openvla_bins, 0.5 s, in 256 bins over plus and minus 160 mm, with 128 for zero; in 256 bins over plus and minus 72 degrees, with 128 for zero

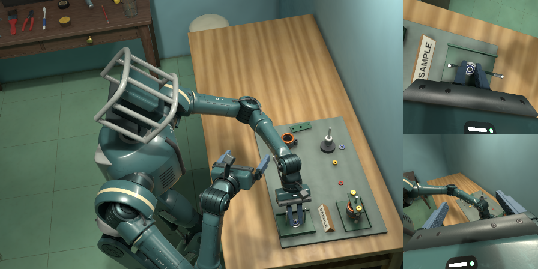R 129 64 1536, 45 -51 73, 87 9 -48, 110. L 319 294 1832, 15 94 31, -99 16 -2, 20. Base. Camera 1635, -10 -66 -75

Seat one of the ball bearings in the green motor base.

128 128 128 128 128 128 255 129 130 130 128 128 128 34 128 128 128
